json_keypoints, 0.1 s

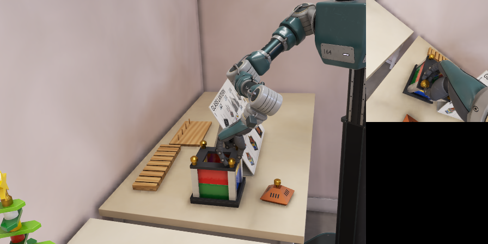R 587 30 159, 0 0 -100, 60 -80 0, 15, tips 5 32 123, 25 61 125, 6 63 124, -10 43 56, -22 42 51. Base. Camera 1222 892 714, -45 -81 -36, -85 51 -9
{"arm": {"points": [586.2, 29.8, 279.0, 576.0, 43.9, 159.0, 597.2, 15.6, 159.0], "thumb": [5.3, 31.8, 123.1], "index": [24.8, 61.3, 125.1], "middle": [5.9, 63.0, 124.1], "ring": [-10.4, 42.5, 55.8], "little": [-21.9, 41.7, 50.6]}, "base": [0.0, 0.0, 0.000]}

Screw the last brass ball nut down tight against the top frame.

{"arm": {"points": [585.5, 29.2, 279.1, 574.7, 44.3, 159.1, 596.8, 14.2, 159.2], "thumb": [5.8, 31.7, 122.8], "index": [24.6, 61.8, 124.8], "middle": [6.9, 65.0, 124.1], "ring": [-10.6, 42.6, 55.6], "little": [-21.3, 41.2, 51.2]}}
